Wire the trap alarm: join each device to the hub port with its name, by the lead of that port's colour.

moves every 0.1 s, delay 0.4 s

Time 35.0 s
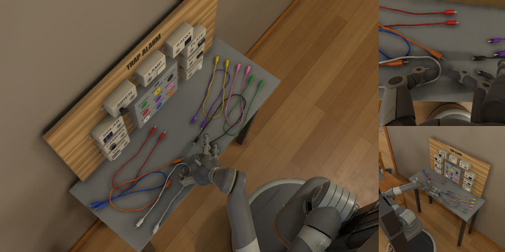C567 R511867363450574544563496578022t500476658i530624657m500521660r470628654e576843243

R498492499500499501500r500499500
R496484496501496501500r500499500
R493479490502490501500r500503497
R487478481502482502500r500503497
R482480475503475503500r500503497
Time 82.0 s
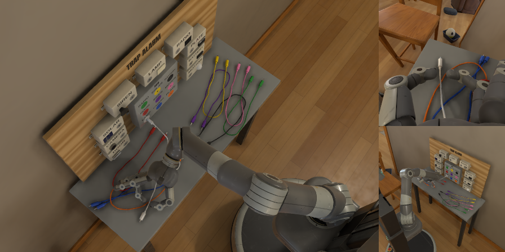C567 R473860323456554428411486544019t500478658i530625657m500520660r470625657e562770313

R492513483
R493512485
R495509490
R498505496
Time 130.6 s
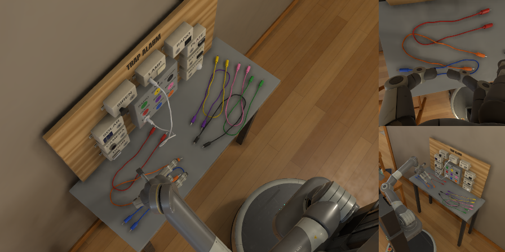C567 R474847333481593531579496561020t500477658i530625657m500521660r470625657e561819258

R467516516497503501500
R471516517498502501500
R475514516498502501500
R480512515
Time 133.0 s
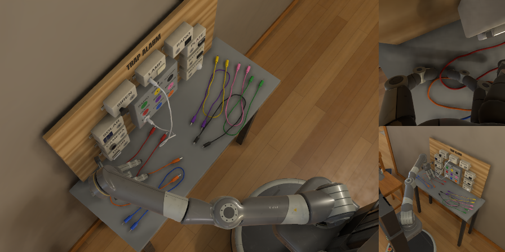C567 R438869345491597523589497545020t500478658i530625657m500521660r470625657e539822309

R500501500t500503500m500495500
Rt500503500m500495500
Rt500503500m500495500
Rt500503500m500495500
Rt500503500m500495500
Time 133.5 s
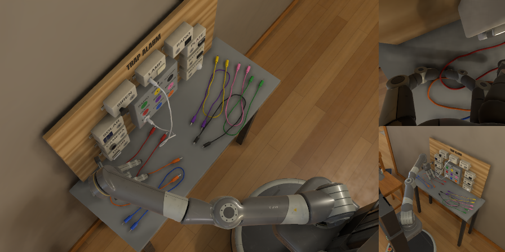C567 R438869345492597523589497545012t500481657i530625657m500516660r470625657e539822310

Rt500504500m500495500
Rt500504501m500495500
Rm500495500
Rt500504500m500494499
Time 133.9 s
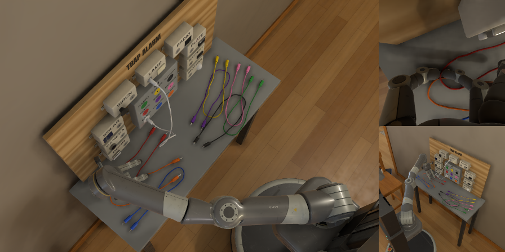C567 R438869345492597523589497545004t500484657i530625657m500511660r470625657e539822310

Rt500503498i500498502m500494496r500498502
Rt500506496i500495504m500489493r500493506
Rt500509494i500493506m500485490r500493506
Rt500509495i500492506r500493506
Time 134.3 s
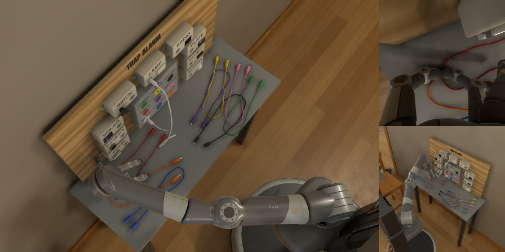C567 R438869345492597523589497545000t500487658i530625657m500508661r470625657e539822310

R500502500500500500500i500492506r500492506
Ri500492506
Ri500492505r500492506
Ri500492505
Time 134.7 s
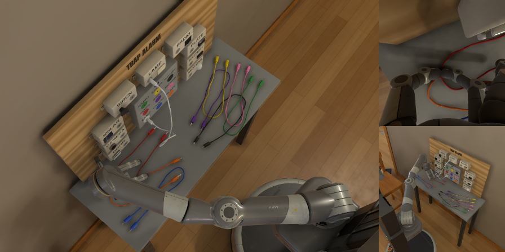C567 R438869345492597523589497545000t500487658i530620660m500507661r470623658e539822310

Ri500492505r500492506
R499496499i500492505
R500487498i500492504
R503475497i500491504r500492506
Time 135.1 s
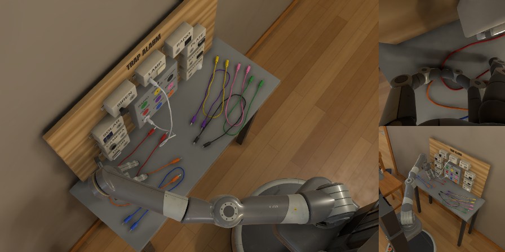C567 R438869345493597523589496545000t500487658i530611667m500507661r470621660e539821310

R507465495501499501500t500506497i500493503m500489494r500492505e504488488
R510464493503497502500t500504498m500492496r500492505e505493472
R512471492505495503500r500492505
R514475492507494504500t500505497m500490494r500492505
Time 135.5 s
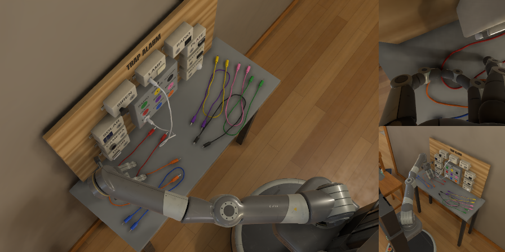C567 R438867344493597523589496545000t500487658i530601673m500507661r470615664e539820311

R516475493508492504500t500507496m500488493r500492504
R519471492510490505500m500487492r500491504
R522465491511489507500t500508495m500486491
R521460490510490507500t500509495m500485491e523499456
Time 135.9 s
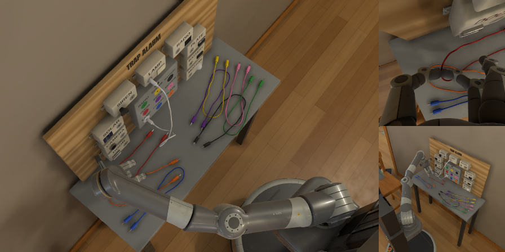C567 R442853342488596526587497549000t500487658i530594676m500507661r470606670e541817299

R518458491509491506500
R515458493508492505500r500499501
R514456493507493505500
R512456494506494505500t500508495m500486491e515486486
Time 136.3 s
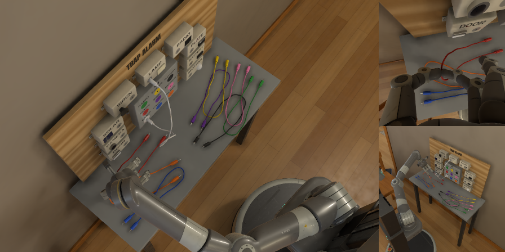C567 R450840338475590536579498561000t500487658i530594676m500507661r470596675e550816275

R511456495505494505500m500487492e513486490
R509455496504495504500t500505497m500491495r500499500e509482497
R507454497503497503500
R505455497502498502500m500492495
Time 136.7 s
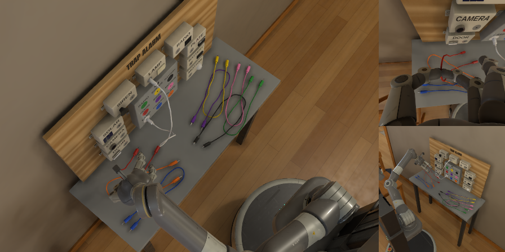C567 R457821335461582542571497571000t500487658i530594676m500507661r470595676e559812264

R504455498502498502500r500501500
R504454499502498502500
R504454499501498501500m500491495
R503457499t500506497m500490494e500475521
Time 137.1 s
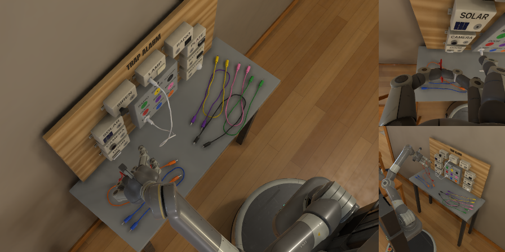C567 R461801333453577543565497576000t500487658i530594676m500507661r470593676e563804262

R502463500500499501500t500507496m500489493
R500472500m500487492
R500480500t500508495m500486491
R500490501t500509494m500485490
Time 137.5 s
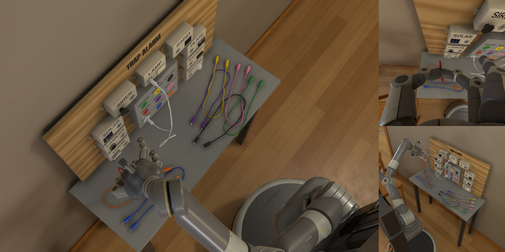C567 R463781332450575544563497577000t500487658i530594676m500507661r470595676e565791268

Rt500506496m500489493
Rt500504497m500492495r500499500
hold
hold
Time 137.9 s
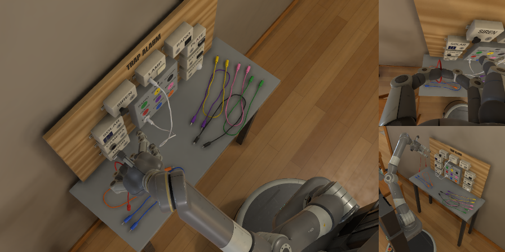C567 R463767332450575544563497578000t500487658i530594676m500507661r470595676e565783276

Rr500501500
hold
hold
hold
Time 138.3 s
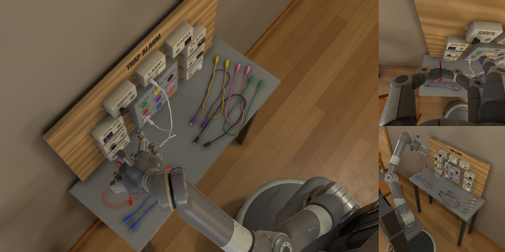C567 R463767332450575543563497578000t500487658i530594676m500507661r470594677e565783276

hold
hold
hold
hold
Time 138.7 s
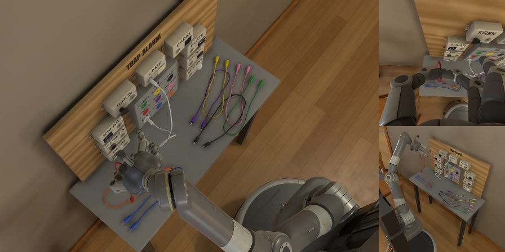C567 R463767332449575543563497578000t500487658i530594676m500507661r470595676e565783276

hold
hold
hold
hold
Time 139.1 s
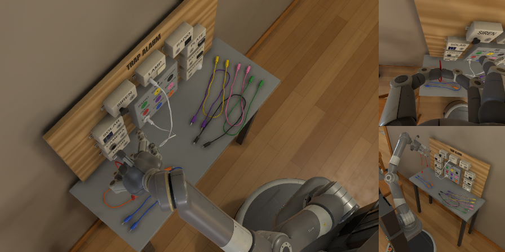C567 R463767332449575543563497578000t500487658i530594676m500507661r470595676e565783276

hold
hold
hold
hold
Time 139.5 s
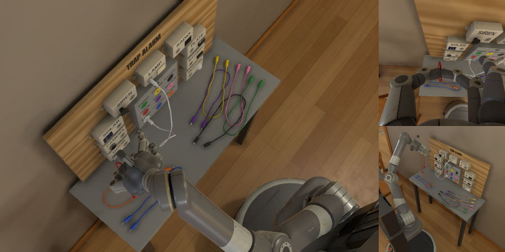C567 R463767332449575543563497578000t500487658i530594676m500507661r470595676e565783276

hold
hold
hold
hold
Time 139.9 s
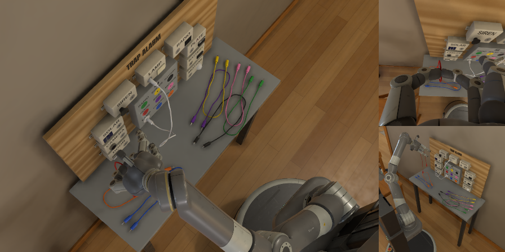C567 R463767332449575543563497578000t500487658i530594676m500507661r470595676e565783276

hold
hold
hold
hold
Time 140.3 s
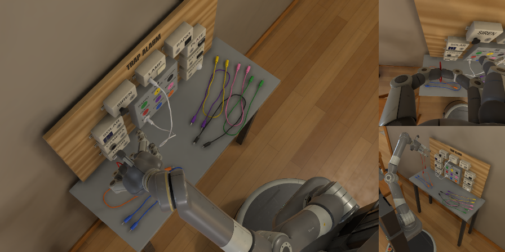C567 R463767332449575543563497578000t500487658i530594676m500507661r470595676e565783276

hold
hold
hold
hold
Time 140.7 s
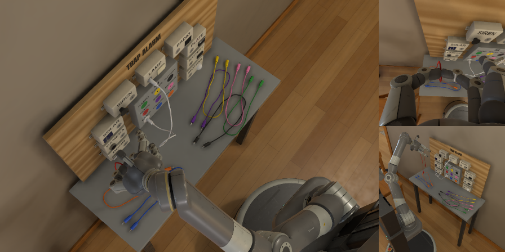C567 R463767332449575543563497578000t500487658i530594676m500507661r470595676e565783276

hold
hold
hold
hold
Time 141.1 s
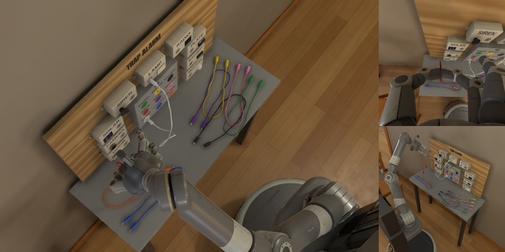C567 R463767332449575543563497578000t500487658i530594676m500507661r470595676e565783276

hold
hold
hold
hold
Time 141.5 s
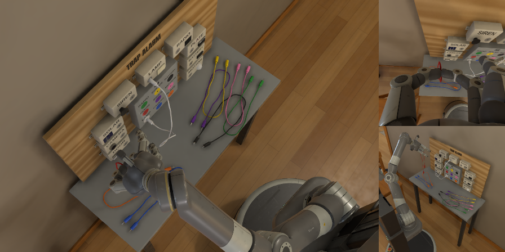C567 R463767332449575543563497578000t500487658i530594676m500507661r470595676e565783276

hold
hold
hold
hold
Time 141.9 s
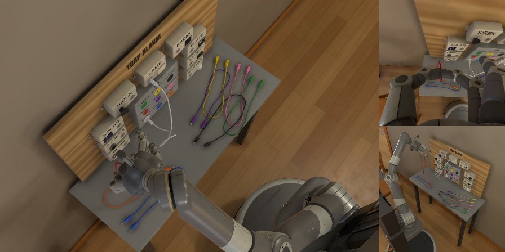C567 R463767332449575543563497578000t500487658i530594676m500507661r470595676e565783276

hold
hold
hold
hold
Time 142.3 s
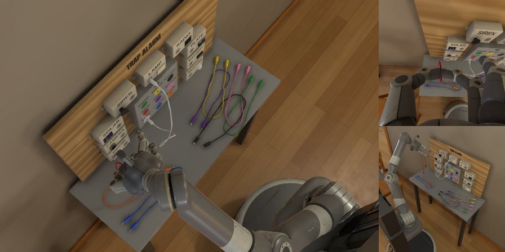C567 R463767332449575543563497578000t500487658i530594676m500507661r470595676e565783276

hold
hold
hold
hold
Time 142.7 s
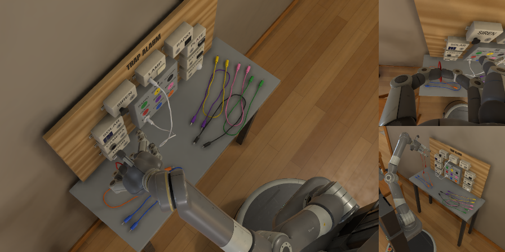C567 R463767332449575543563497578000t500487658i530594676m500507661r470595676e565783276

hold
hold
hold
hold
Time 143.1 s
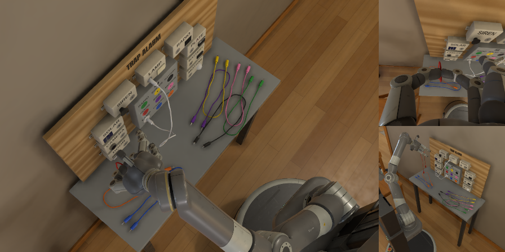C567 R463767332449575543563497578000t500487658i530594676m500507661r470595676e565783276

R491503497501500500500
R482507493
R474514491
R472519490
R479529493t500505497m500491495
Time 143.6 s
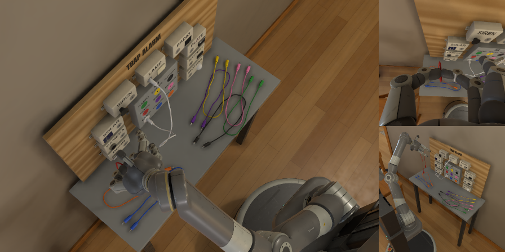C567 R463767332449574544563497578000t500487658i530594676m500507661r470595676e565783276

R490538497m500492495e496528477
R503541500m500491494e501533466
R511541504m500492495
R519537508
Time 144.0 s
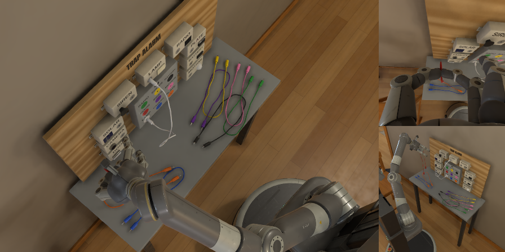C567 R452774328450574544563496578000t500487658i530594676m500507661r470595676e560785281

R526532513m500491494
R532525516t500506497m500489494
R536519519t500507496m500488493
R537517520t500508496m500487492e513510482
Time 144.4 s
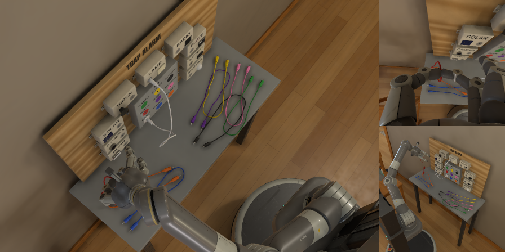C567 R453792329449574544562497578000t500487658i530594676m500507661r470595677e561798268

R536519520t500509495m500486491
R534522518m500485490
R532525518
R531528517
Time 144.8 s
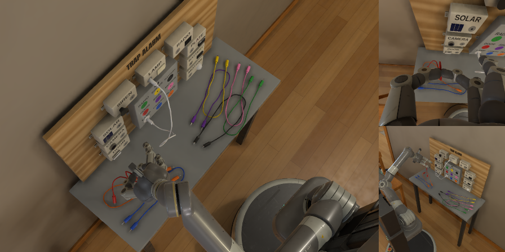C567 R468803336448574544562497578000t500487658i530594676m500507661r470595677e568805256

R529529516
R528530516
R527532517t500508496m500487492
R525534515t500505497m500491494r500499500e503518493
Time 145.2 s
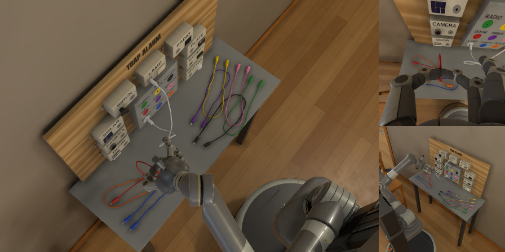C567 R482813344449574544562497578000t500487658i530594676m500507661r470595677e573809249

R522535514m500492495e501520494
R519537515e500518496
R518539514r500501500e499518498
R516540513e500520496
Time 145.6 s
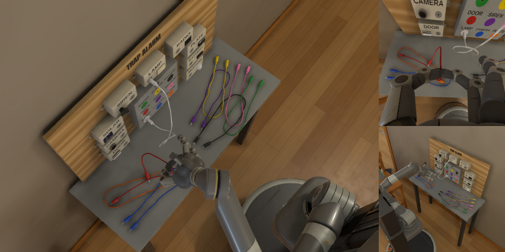C567 R494827352449574544562497578000t500487658i530594676m500507661r470595677e577814245

R514539512
R512538509
R510535507
R507527504
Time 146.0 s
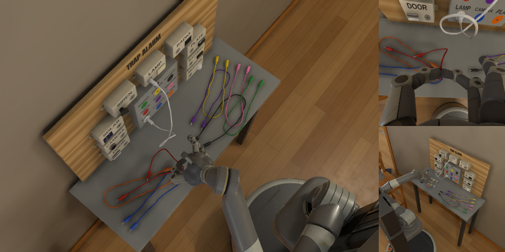C567 R503844358449574544562497578000t500487658i530594676m500507661r470594676e577822243

R505519502
R502510501
R501506500
Rt500506497i500501500m500490494r500499500
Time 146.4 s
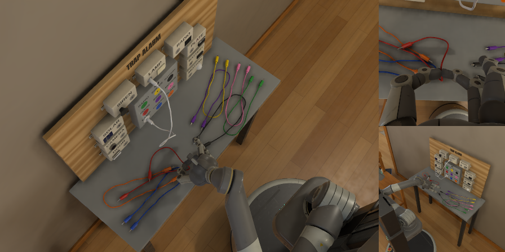C567 R508860362449574544562496578000t500487658i530594676m500507661r470595677e577831242

Rt500507496m500488493
R501503501498501502500m500487492
Rt500508495m500486491
R500500500500500500500t500509495m500485490
